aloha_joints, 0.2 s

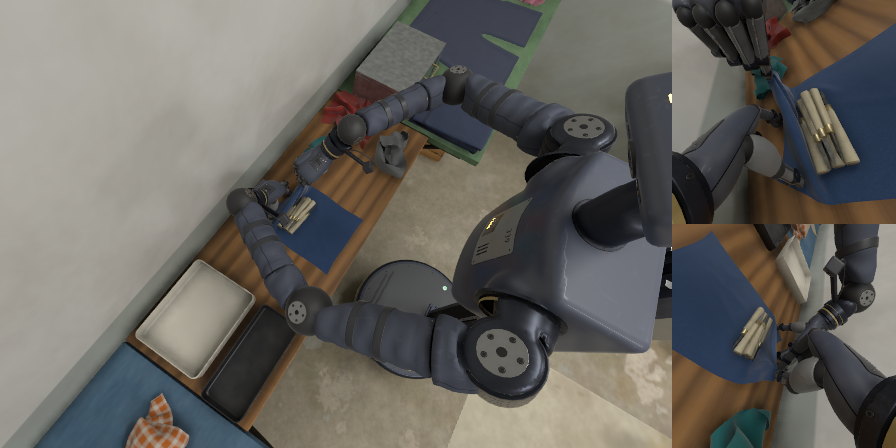R joints 67 32 -82 94 61 -44 -25, 585 -26 94, 41 -6 -91, 14 99 0, 0, tips 15 40 124, 16 55 125, 6 45 63, -10 43 56, -22 42 51. L joints 61 16 -65 48 92 -65 -67, 628 63 17, 0 0 -100, -8 100 0, 92, tips 15 6 125, 24 -102 126, 7 -101 125, -10 -40 66, -21 -39 59. Torso joints 714. Base. Camera 311 347 876, 14 -35 -92, -85 -52 7
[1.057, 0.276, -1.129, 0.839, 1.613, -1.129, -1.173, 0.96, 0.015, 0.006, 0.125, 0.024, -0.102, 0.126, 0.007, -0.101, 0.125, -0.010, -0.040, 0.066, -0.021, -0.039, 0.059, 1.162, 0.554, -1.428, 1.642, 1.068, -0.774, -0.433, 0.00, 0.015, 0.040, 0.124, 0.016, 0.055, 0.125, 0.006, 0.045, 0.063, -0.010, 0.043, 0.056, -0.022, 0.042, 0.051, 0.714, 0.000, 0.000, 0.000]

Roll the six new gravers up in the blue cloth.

[1.050, 0.289, -1.128, 0.858, 1.612, -1.128, -1.169, 0.89, 0.015, 0.003, 0.124, 0.024, -0.098, 0.125, 0.007, -0.096, 0.125, -0.011, -0.040, 0.066, -0.021, -0.039, 0.061, 1.162, 0.554, -1.428, 1.642, 1.068, -0.774, -0.433, 0.00, 0.016, 0.047, 0.121, 0.017, 0.048, 0.122, 0.006, 0.045, 0.063, -0.010, 0.043, 0.056, -0.021, 0.041, 0.051, 0.714, 0.000, 0.000, 0.000]
